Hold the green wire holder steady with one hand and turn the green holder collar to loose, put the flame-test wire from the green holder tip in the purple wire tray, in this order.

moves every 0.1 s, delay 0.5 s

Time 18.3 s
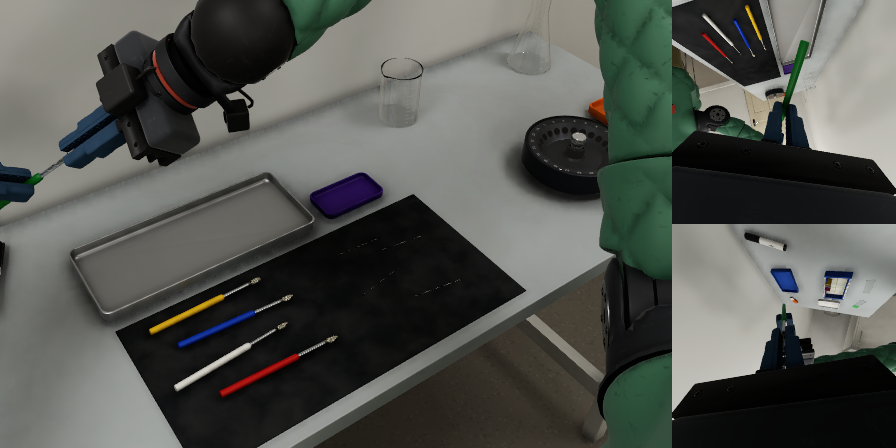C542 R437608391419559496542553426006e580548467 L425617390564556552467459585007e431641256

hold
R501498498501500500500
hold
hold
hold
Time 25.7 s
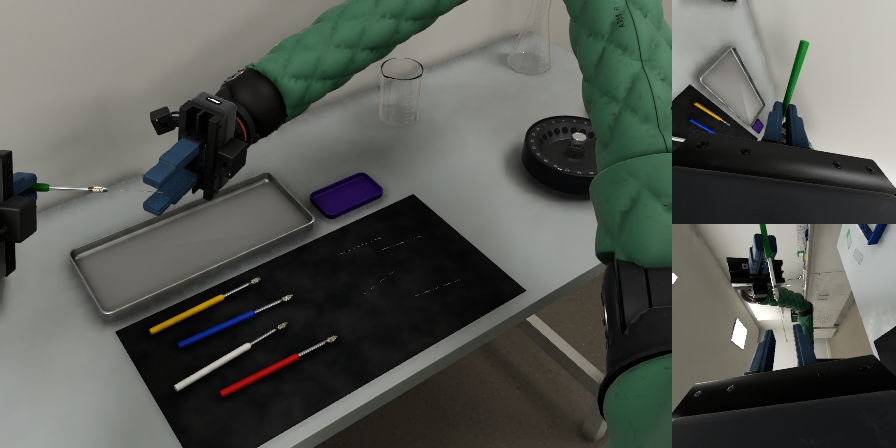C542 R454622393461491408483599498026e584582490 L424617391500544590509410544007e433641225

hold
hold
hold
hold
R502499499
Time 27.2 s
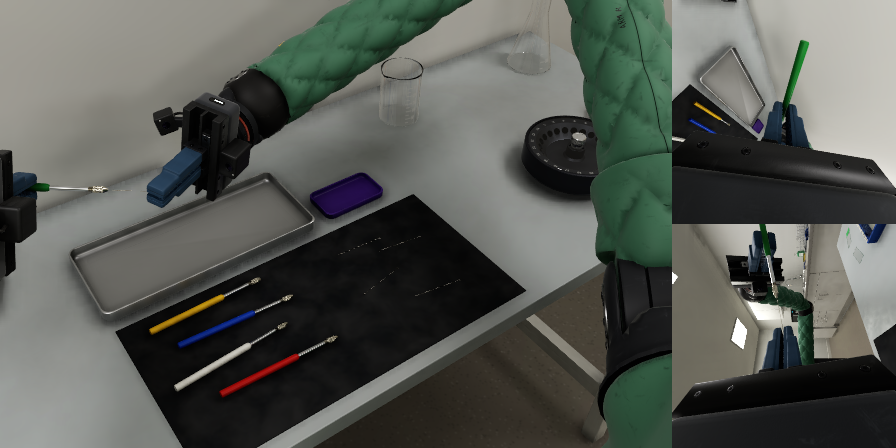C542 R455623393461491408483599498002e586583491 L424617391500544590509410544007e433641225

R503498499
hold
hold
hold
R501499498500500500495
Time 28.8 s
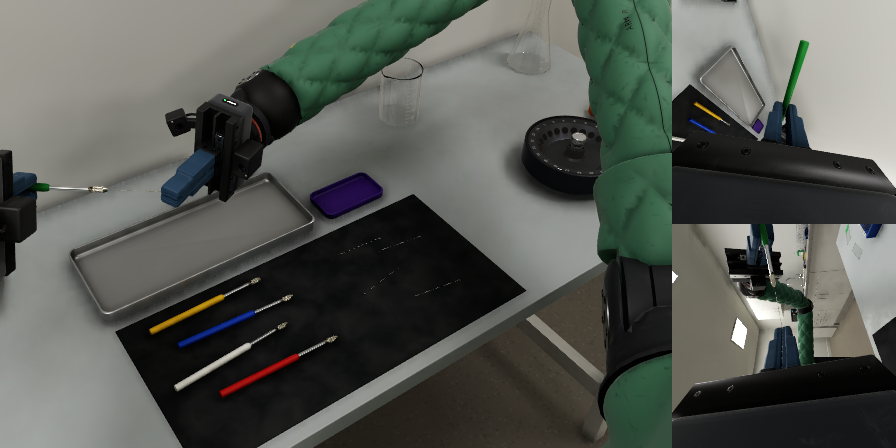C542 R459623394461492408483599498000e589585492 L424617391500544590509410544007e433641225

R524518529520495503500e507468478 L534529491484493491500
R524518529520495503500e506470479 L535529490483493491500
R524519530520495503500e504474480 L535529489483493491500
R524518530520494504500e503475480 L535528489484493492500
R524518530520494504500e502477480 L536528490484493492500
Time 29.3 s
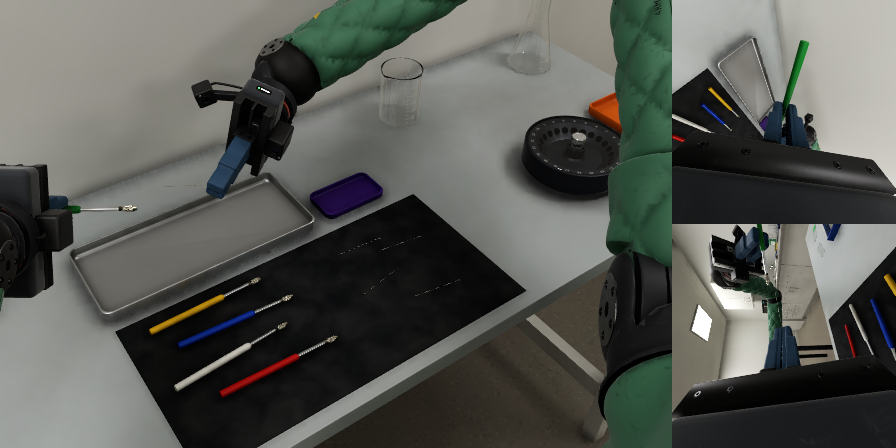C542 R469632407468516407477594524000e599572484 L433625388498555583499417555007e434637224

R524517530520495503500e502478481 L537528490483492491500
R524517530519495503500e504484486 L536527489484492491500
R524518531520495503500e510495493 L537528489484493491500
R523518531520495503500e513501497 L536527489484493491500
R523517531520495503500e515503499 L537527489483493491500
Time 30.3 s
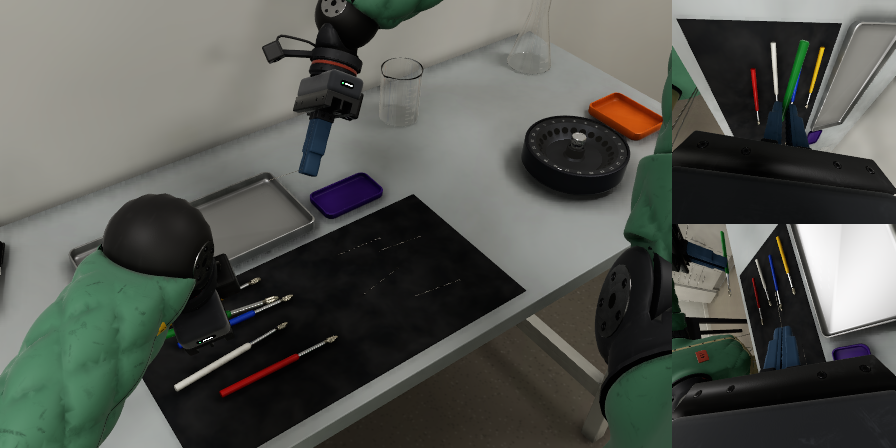C542 R493652440476571434458554573000e615550465 L470657379506592538459467585007e433622237

R518512524516496503500e509501498 L510525496496498498500
R514509519513497502500e509506502 L503519498499499499500
R511505514509498501500 L501512499
R506503508505499501500
L500500499
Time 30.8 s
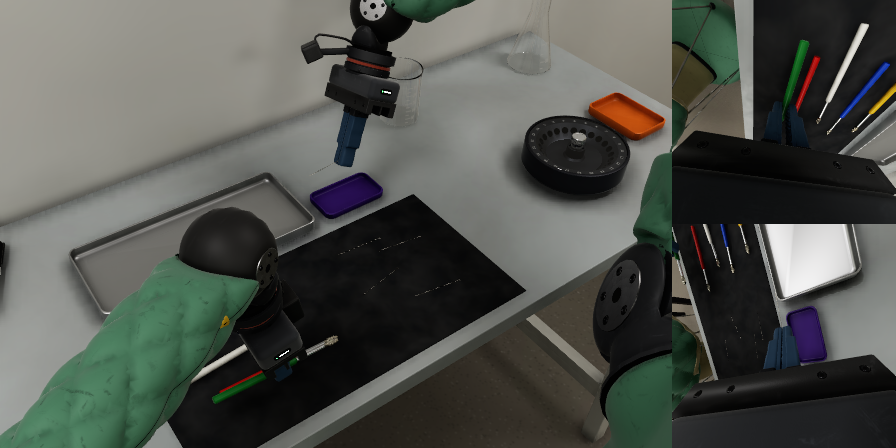C542 R505661457476588459448524582000e627551463 L487672374516598513446498584007e433622248

hold
hold
hold
R501498499 L501499499
R501503497 L501499499500500500520
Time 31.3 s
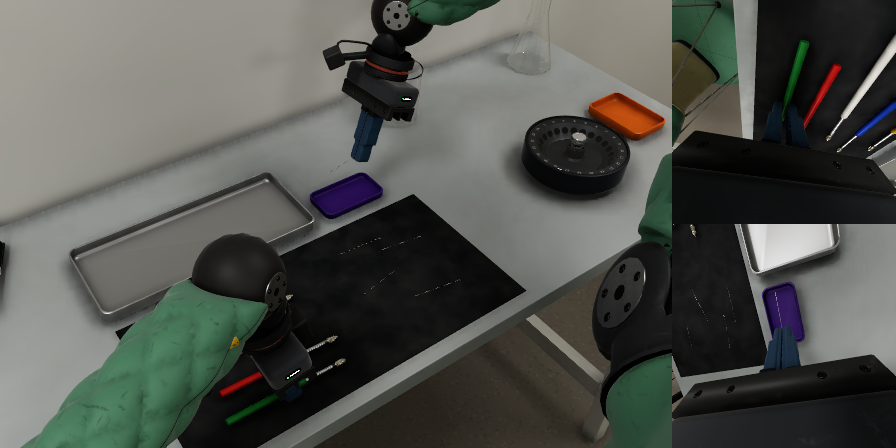C542 R510666465474593473444509583000e633552460 L489680373517598512445500583007e432626250

R500514494
R500521494500499499500
R500523496
R500519497
R501513498
R501507498501500500514
R501502498500500501513
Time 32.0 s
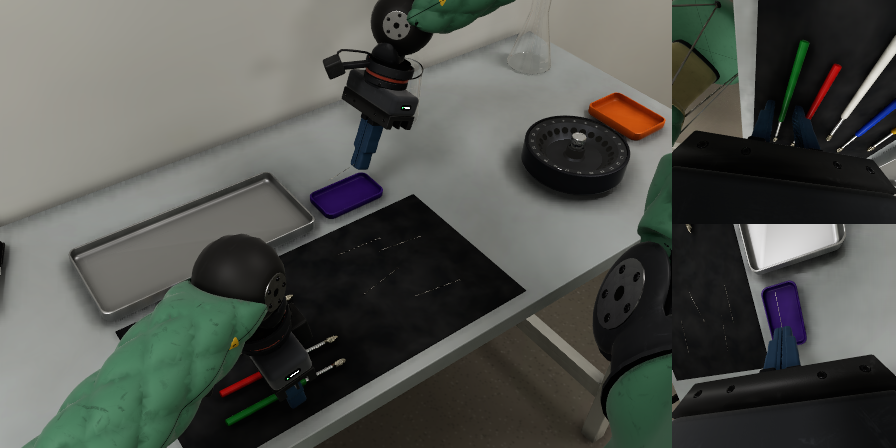C542 R510670464475593473444509583000e632552461 L489680373518598512445500583027e432626250

hold
R501498499500500500500
hold
hold
hold
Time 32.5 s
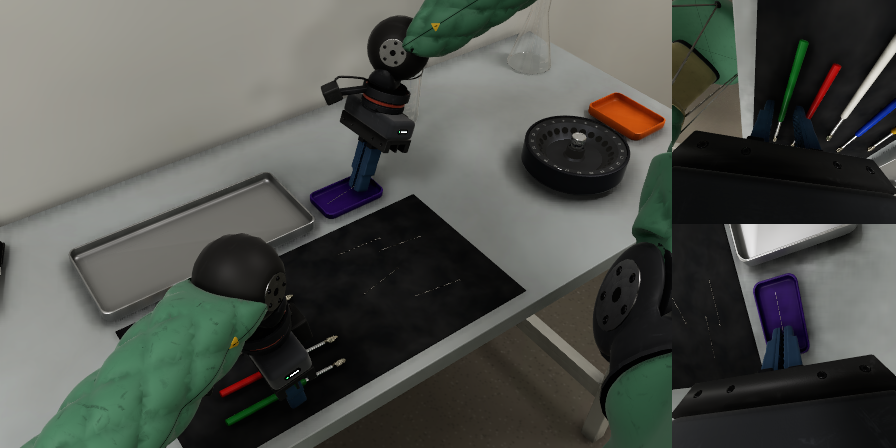C542 R510678463476593473444509582013e627554465 L489680374518598512445500583027e432626250

hold
R501487499 L501488499
R501475499500500500540 L501476499500500500533
R502464500500500500540e509493490 L501464499
R504459502500500500540e512494489 L501458499
R506461504500500500537e520508498 L501460499
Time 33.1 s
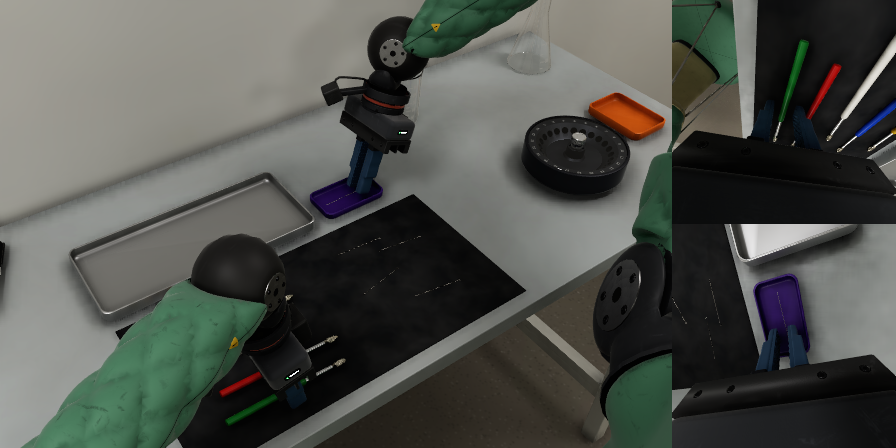C542 R510678463476593473444509582013e627554466 L489680373518598512445500583027e432626250

R507467507e521515503 L501466499
R506475507e513510502 L501474500
R505483504e504502500 L500481500
R502490501e499501502 L500489499
R501495499
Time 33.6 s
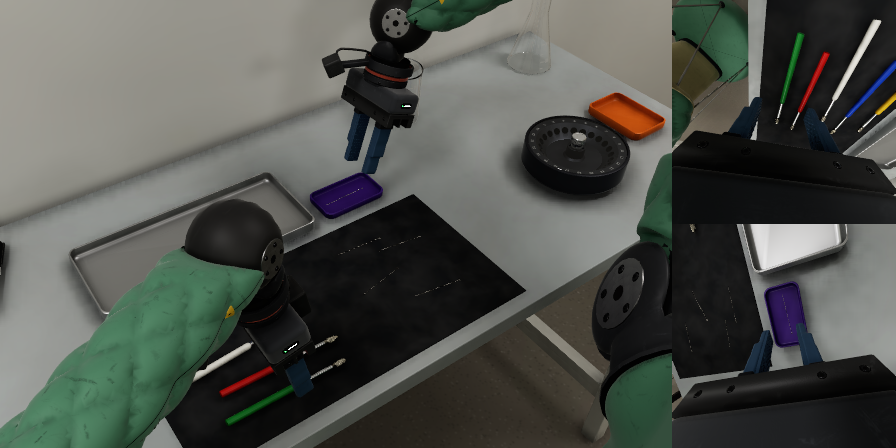C542 R510665464476593473444509582045e633551460 L489667373518598512445500583060e433619250

hold
hold
hold
hold
hold
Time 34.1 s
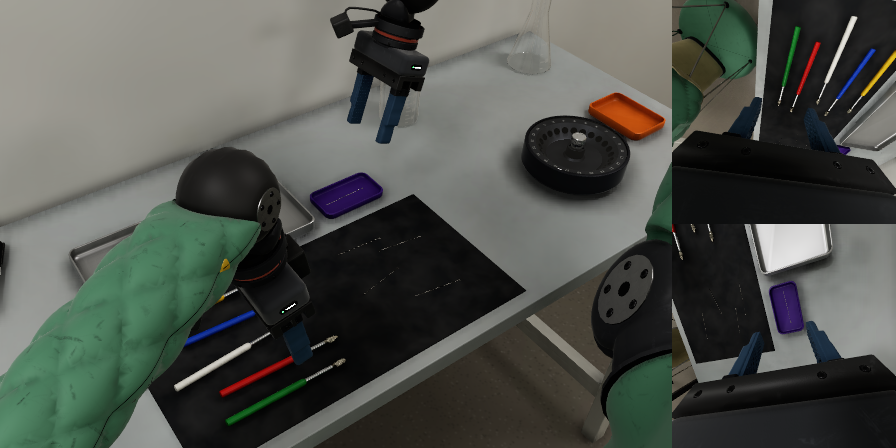C542 R513654467476593473444509582060e642554458 L489655374518598512445500583060e434613250

hold
hold
hold
hold
hold
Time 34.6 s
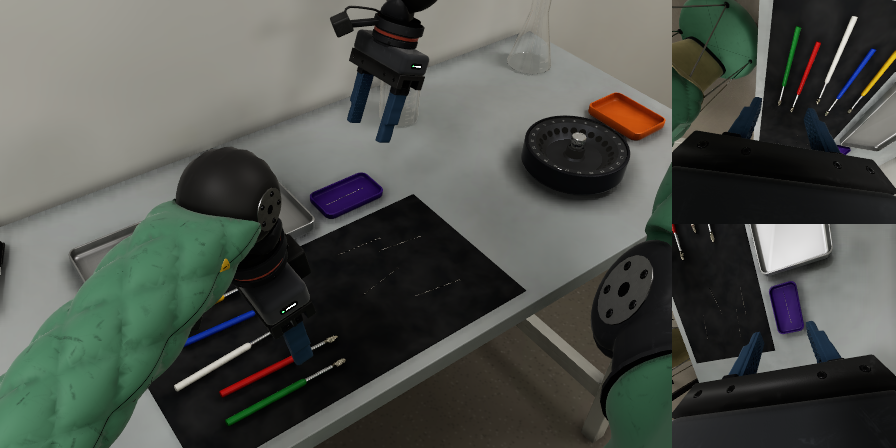C542 R513654467476593473444509582060e642554458 L489655374518598512445500583060e434613250

hold
hold
hold
hold
hold
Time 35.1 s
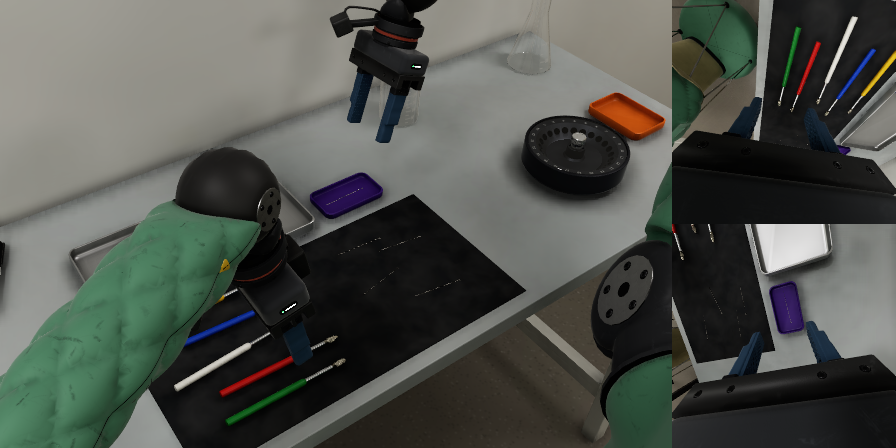C542 R513654467476593473444509582060e642554458 L489655374518598512445500583060e434613250

done
